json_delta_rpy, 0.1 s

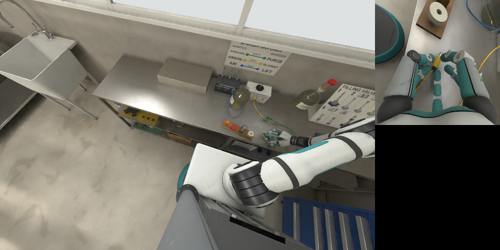R 471 -248 27, 20 68 -71, 85 -48 -22, 32, tips 0 -24 147, 23 -8 146, 14 19 147, -14 19 147, -22 -7 146. Base. Camera -2 204 909, 38 13 -92, 33 -94 0

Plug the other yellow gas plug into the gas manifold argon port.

{"arm": {"grip": 0.13, "index": {"index_x": -4.0, "index_y": 1.1, "index_z": -0.8}}}
